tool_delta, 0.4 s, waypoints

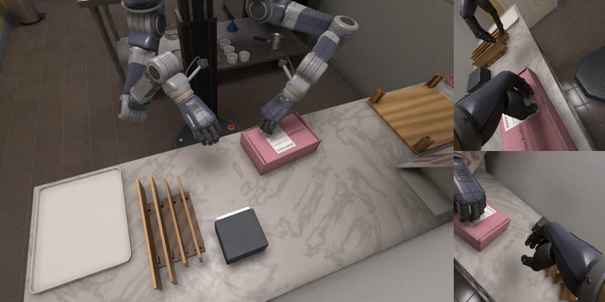R -30 593 459, 24 97 -2, 60 -17 -78, 23, tips 15 28 124, 21 66 125, 4 66 125, -13 67 122, -27 68 109. L 175 657 558, 12 99 6, 88 -14 44, 20, tips 15 -29 124, 21 -65 125, 4 -64 125, -13 -65 122, -28 -67 109. Base. Camera 1567, 2 83 55, 100 -3 0

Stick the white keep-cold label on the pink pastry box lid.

R501500500499499500500t500500500m500499501l500500500 L500501490500500501501t500500500i500499500m500499501l500499500 B500500500
